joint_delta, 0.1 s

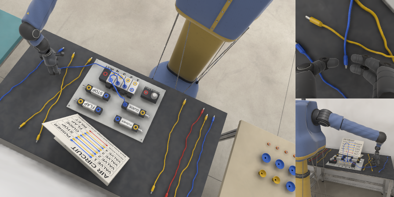R joints 54 62 -73 75 -70 -12 54, 713 -648 27, 0 0 -100, 71 70 -1, 29, tips 0 -27 159, 15 25 160, -15 25 160. Torso joints 921. Base. Camera 959 81 1251, -32 -10 -94, -56 82 10

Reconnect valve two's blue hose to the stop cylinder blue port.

R498496493499508500452496t500501500i500498500m500497500 B500500500
